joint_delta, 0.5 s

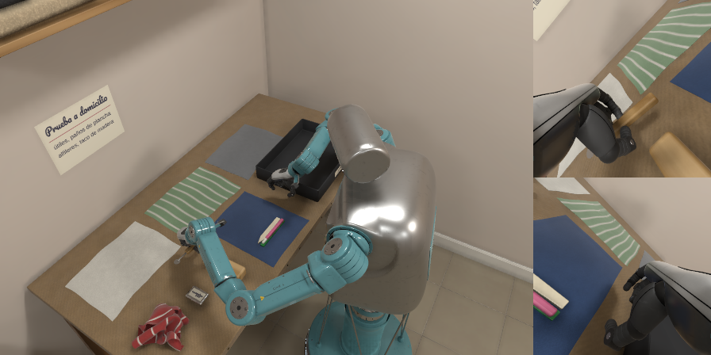R joints 74 52 -84 140 33 -97 95, 417 -189 886, 0 0 -100, 98 -20 0, 40, tips 15 10 115, 15 85 117, 6 44 74. L joints 61 30 -48 89 39 -73 28, 620 171 876, 0 0 -100, -97 24 0, 5, tips 18 -32 106, 18 -61 108, 7 -44 65. Torso joints 265. Base. Camera -10 852 2006, 31 -67 -68, -92 -38 -6

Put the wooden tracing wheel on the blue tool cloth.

R506605516508523577446507t500495508i500505507m500500500 L502502501522500481512496t500498499i500504498m500500500
